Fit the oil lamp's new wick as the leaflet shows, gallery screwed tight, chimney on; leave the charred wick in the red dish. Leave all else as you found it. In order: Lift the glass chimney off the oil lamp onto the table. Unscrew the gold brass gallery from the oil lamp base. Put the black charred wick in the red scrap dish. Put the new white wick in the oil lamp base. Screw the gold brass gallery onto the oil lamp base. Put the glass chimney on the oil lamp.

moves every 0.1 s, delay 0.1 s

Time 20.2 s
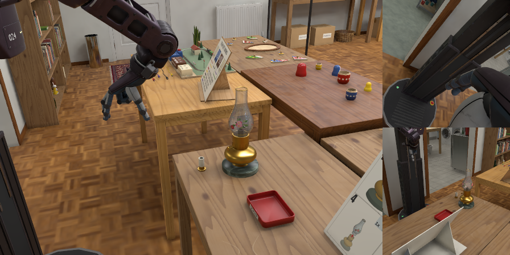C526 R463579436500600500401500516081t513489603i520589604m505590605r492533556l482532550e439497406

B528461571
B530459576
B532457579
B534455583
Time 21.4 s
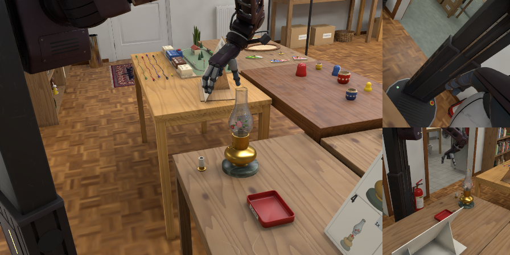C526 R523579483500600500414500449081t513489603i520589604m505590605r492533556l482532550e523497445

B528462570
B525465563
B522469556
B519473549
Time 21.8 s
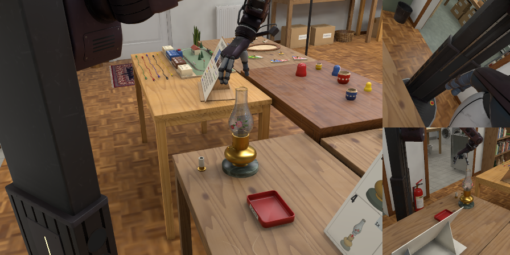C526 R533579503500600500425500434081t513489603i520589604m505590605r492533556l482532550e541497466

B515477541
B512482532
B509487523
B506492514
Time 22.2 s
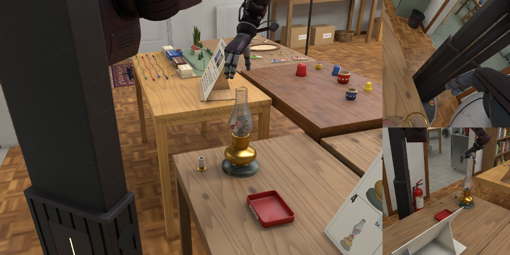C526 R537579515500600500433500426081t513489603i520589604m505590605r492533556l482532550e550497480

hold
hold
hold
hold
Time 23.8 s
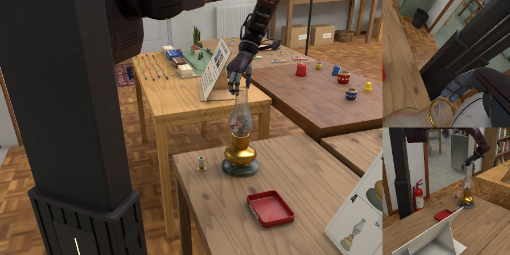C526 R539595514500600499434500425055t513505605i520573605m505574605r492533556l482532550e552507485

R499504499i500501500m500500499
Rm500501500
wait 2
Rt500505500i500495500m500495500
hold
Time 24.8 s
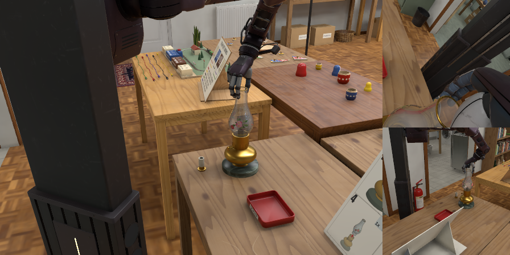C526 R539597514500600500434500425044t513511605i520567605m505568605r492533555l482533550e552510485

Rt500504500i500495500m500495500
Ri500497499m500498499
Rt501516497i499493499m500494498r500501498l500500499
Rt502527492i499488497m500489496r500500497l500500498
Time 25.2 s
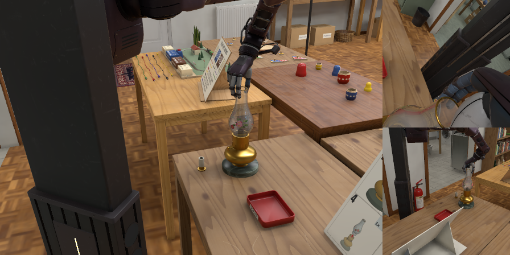C526 R539597514500600500434500425037t513513605i520562605m505563605r492533555l482533550e552509485

R498495499500503500500t502530491i498486497m500487496
R498486499500507500500t502530491i498483496m500484495r500500498l501500498
R499476500500515500500r500500498l501500498
R499470500500522500500r500500498
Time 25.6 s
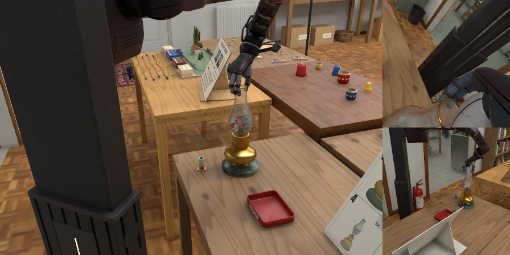C526 R539594514500600500430500429033t513516604i520561605m506563605r492534552l482533547e553508483

R502472500500526500500t503530490i498486496r500500498l500500498e512491471
R508479500500526500500e511497473
R519488502500528500500r500500498l500500498e510504474
R531496504500534500500e510513474
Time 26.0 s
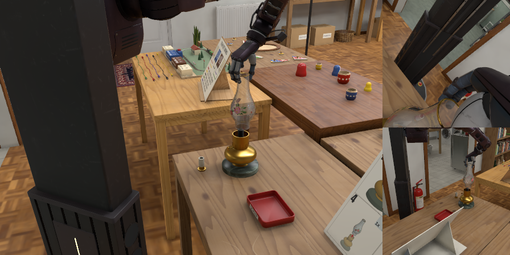C526 R541584514500600500410501457033t513516604i520560605m506562605r492533550l482534545e557504474

R541504504500541501500e510520473
R547511504500546500500i499486496m499484495r500501499l500501499e508521474
R547518504500548500500
R544524504500550500500e503524478
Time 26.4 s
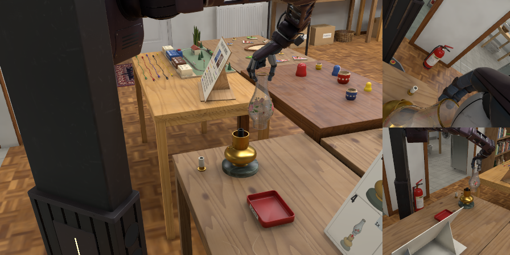C526 R558587517500600500401500513033t513516604i520560605m505562605r492534548l482534543e561510464

R539530504500550499500
R534537503500550499500r500501499l500501499
R528542503500550499500
R520545502501548499500
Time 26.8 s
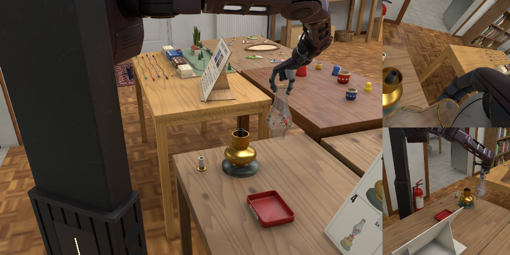C526 R573600518499600499431500573033t513516604i521560605m505562605r492535548l482535543e562519457

R513544501501545499500
R506540500500540499500r499501500
R502535500500533499500
R499529500500525499500
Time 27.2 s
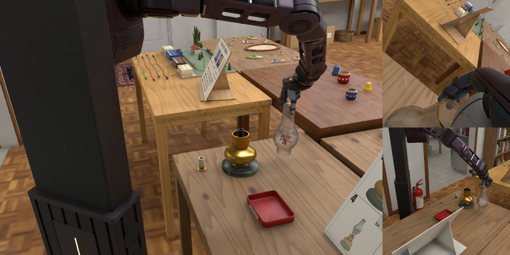C526 R579617519499600500484500599033t513516604i521560605m505562605r491536547l482535542e561527455

R497522500500515499500
R497516500500507499500
R498509500
R498504500
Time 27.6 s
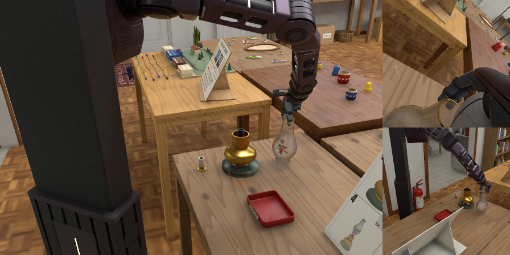C526 R579626519500600500503500600033t513516605i521560605m505562605r491536547l482535542e560532456

hold
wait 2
R499499500
R499499500
hold
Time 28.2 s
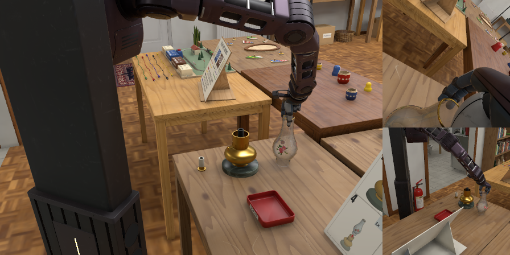C526 R579626519500600500503500600033t513516604i521560605m505562605r491536547l482535542e560533456

hold
hold
R499499500
Rt504530490m499484494
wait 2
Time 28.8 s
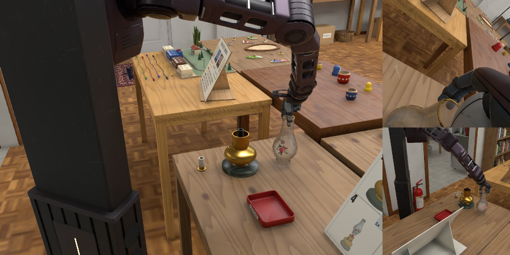C526 R579626519500600500503500600033t513516605i521560605m505562605r491536547l482535542e560533456

Rt502523494i498489498m500488497
R498500500t500508499i499496499m500496499
R498501501t499499500i500501500m500501500
Rt499497500i501503500m500503500
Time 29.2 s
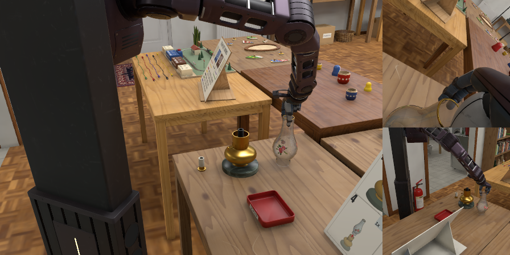C526 R579626519500600500503500600034t514515605i520561605m505563605r491536547l482535542e560533456

Rt500496500i501505500m500505500
Rt499484499i500517500m500517500r500500501l500499503
Rt499483499i499518500r500498505l501497503
Rt499489500i499512500m501511500r500499504l500499504
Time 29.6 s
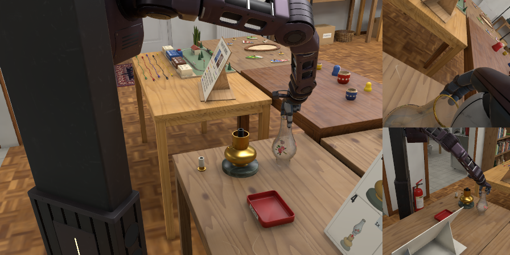C526 R579626519500600500503500600057t513504605i521573606m505574606r491536548l482535544e559533456

Rl501498503
Rr500500502
Rt500501500l501499502
Rr500500502
R499498500r500500502
R499492500500502500500l500500501
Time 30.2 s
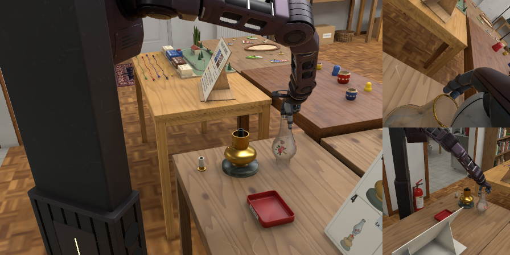C526 R579626519500600500503500600070t512498605i520581606m506581606r491534553l482532548e559533456

R499485500500505500500r500500501
R498477500500512500500r500500501
R495474500500518500500l500501501
R485478499501522500500
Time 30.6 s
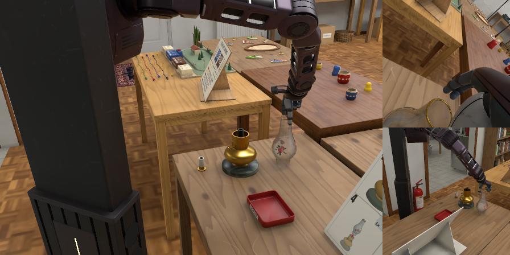C526 R579621519500600500510500600070t512498605i520581606m506581606r491534555l482532549e561527456

R472488497500525500500e502479501
R458495495499531500500e501497494
R449500492498536500500e499514495
R443503491499540500500e497527499
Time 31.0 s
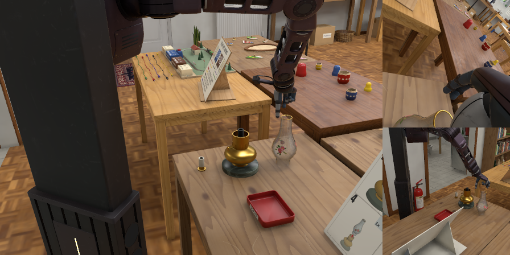C526 R569615519500600501544499590070t512498605i520581606m506581606r491534555l482533550e562519456

R443505492500541500500e493534513
R448510494500538500500e489535526
R456513496499533500500
R469515498499521499500
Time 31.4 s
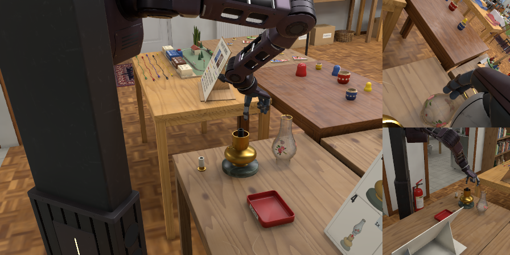C526 R548617515500600501584500555070t512498605i520581606m506581606r491534555l482533550e560530460

R482514499500509499500
R493509499
R498504499500500500500
hold
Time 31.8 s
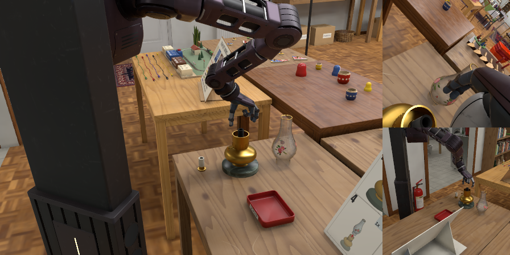C526 R539623514500600500593500538070t512498605i520581606m506581606r491534555l482533550e556538467

hold
hold
hold
hold
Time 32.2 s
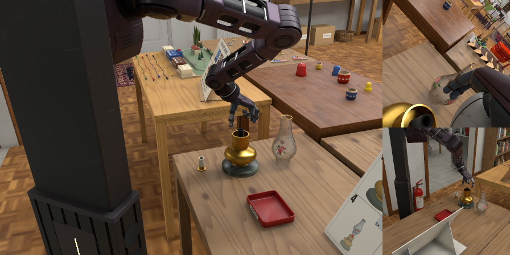C526 R539623514500600500593500538070t512498605i520581606m506581606r491534555l482533550e556538467

R499500501
hold
hold
hold
R498509500
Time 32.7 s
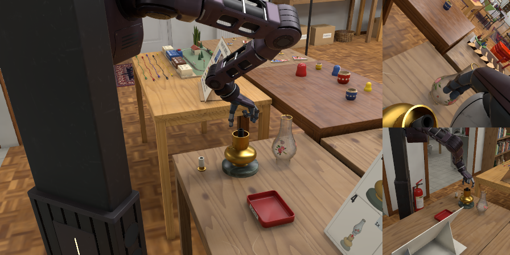C526 R539623514500600500593500538070t512498605i520581606m506581606r491534555l482533550e555538467

R496519501t500508501i500497501m500497500l501500499
R496528501t500502500i500498500m500498500l501500500
R496530501t501510501i500496501m500495500r500500499l500500499e490517509
R498527500t500498499i500500499m500499499r500499500l500500501e491514507
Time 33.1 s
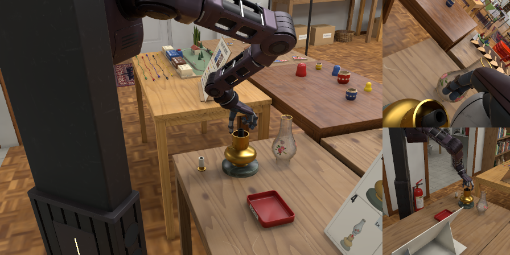C526 R539631514500600500593500538064t512502605i520579606m506579606r491534555l482533550e553542469

R499518500t500507500i500498500m500496499l500500499e493510505
R499509500t500495499i500501499m500502500r500500501l500500501
R499503499
hold
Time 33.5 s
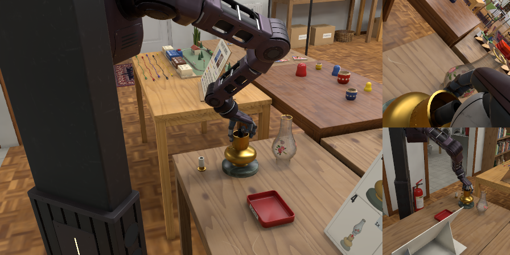C526 R538638515500600500593500538062t513503605i520578606m506577605r491534555l482533550e550546471

hold
hold
Rt500506500i500495500m500495500
hold
Rt500506500i500495500m500495500
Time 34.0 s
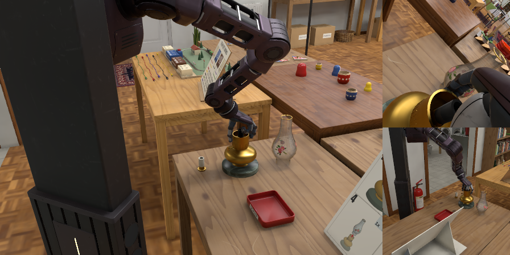C526 R538638514500600500593500538061t513503604i520576605m506576605r491534556l482533551e550547471

Rt500506500i500495500m500495500
Rt500501500i500495500m500495500
Ri500499500m500495500
Rt500512500i499495500m500496499r500500499l501500499
Rt501524497i499490499m500491498r500500497l501500498
Rt502534494i499485499m499486497
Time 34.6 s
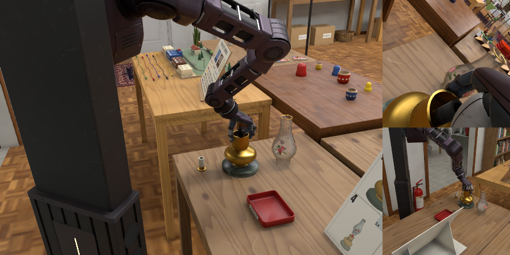C526 R539638514500600500593500538053t513505604i520571605m505571606r491534556l482533550e550547471

Rt503532494l501500498
R499500501500497500500t503532493i499483498m500484496r500500498l500500498
R499500501500490500500r500500498
R499500501500480500500r500500498l500500498
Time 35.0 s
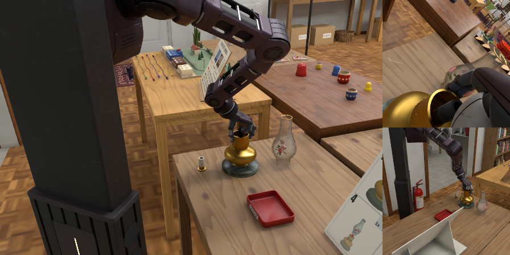C526 R538638514500600500592500539050t512508605i520571605m505571605r492534553l483533548e550547471

R499500501500469500500
R499499502500458500500t498532493m500486497r500500498l501501498e512491475
R498499502501449500500t495532493r500500498
R498499502501444500500
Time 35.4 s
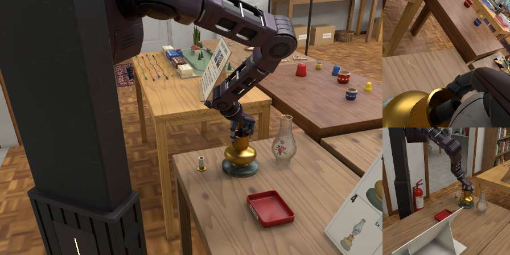C526 R539638514500600499572500570050t517508605i519571605m504569605r492534550l482533546e554544466

R499499502501442500500m501486497r500501498l500500498
R499499502501442500500
R499499502500443500500
R500499502500443500500t504533493i499485498r500501499l500501499
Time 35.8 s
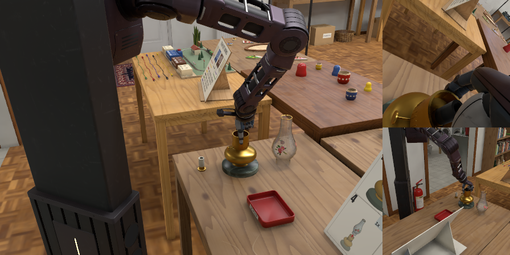C526 R538638514500600500502500600050t510507604i520570605m505570605r492534548l482534543e557539458

R500499502500443500500
R500499501500443500500
R499499501500443500500
R499499501500443500500
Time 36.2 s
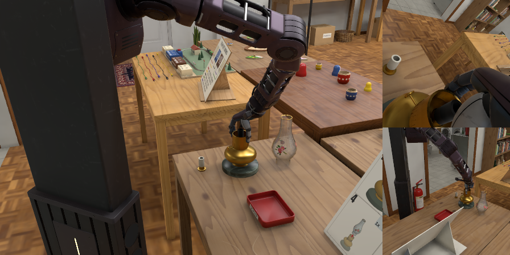C526 R538638514500600500430500572050t512507605i521570605m505570605r492535547l482535543e556543457

R499499501500444500500
R499500501500443500500
R499500501500443500500
R499500501500443500500
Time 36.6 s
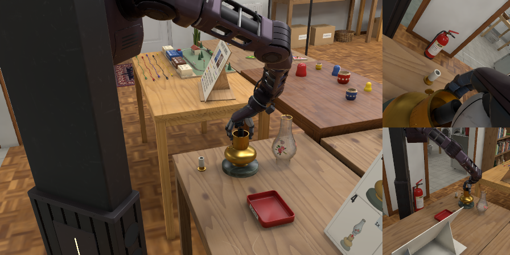C526 R538638514500600500400500502050t512507604i521570605m505570605r492535547l482535543e550548471

R498500501500443500500e475501543
R498500501500443499500
R498500501500443499500t504533493i498484498r499501500
R498500501500443499500
